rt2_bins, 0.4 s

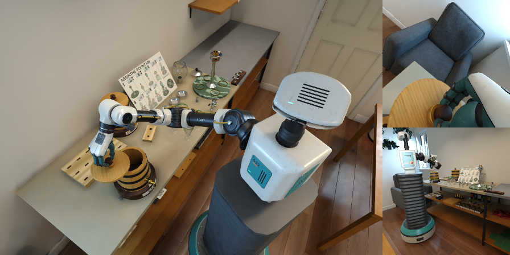R 487 -415 1089, 1 0 -100, 86 52 1, 19, tips 17 29 125, 20 64 125, 4 62 125, -10 40 66, -22 39 60. Base. Camera 486 187 1857, -38 -56 -74, -84 54 3

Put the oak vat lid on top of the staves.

0 127 128 128 128 128 128 243 128 128 128 128 128 128 128 128 128 128 128 128 128 128 128 115 162 100
